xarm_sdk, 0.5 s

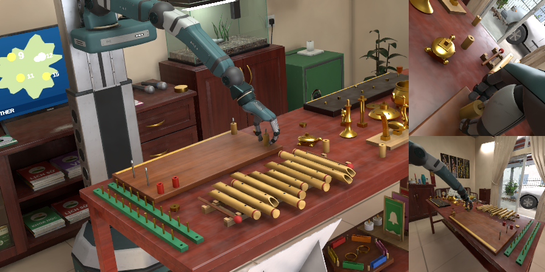R 769 232 827, 0 0 -100, 96 29 0, 33, tips 15 23 124, 24 70 126, 7 71 125. Base. Camera 2215 -872 1551, -80 48 -36, 54 84 -10
arm.set_servo_cartesian([768.9, 231.7, 827.4, -179.8, 0.1, 107.1])
arm.set_gripper_position(288)
arm.move_thumb(15.2, 22.9, 124.4)
arm.move_index(23.7, 70.4, 125.7)
arm.move_middle(6.7, 70.7, 125.3)
base.move(0.0, 0.0, 0.0)

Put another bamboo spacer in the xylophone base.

arm.set_servo_cartesian([769.1, 232.0, 885.7, -179.8, 0.1, 107.1])
arm.set_gripper_position(287)
arm.move_thumb(15.4, 23.1, 124.4)
arm.move_index(23.7, 70.3, 125.7)
arm.move_middle(6.8, 70.7, 125.3)
